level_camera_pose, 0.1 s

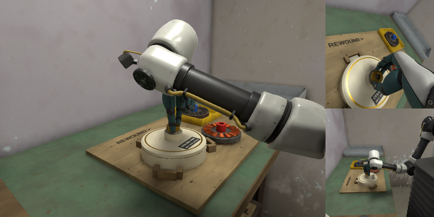R 23 195 510, -1 100 0, 19 0 98, 26, tips 14 25 124, 24 66 125, 6 66 125, -10 43 56, -22 42 51. Base. Camera 295, -1 29 96, 100 3 0
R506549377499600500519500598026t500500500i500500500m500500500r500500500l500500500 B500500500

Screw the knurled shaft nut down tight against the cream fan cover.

R505549377500600500540500592011t505516496i499491497m500495498r500500499
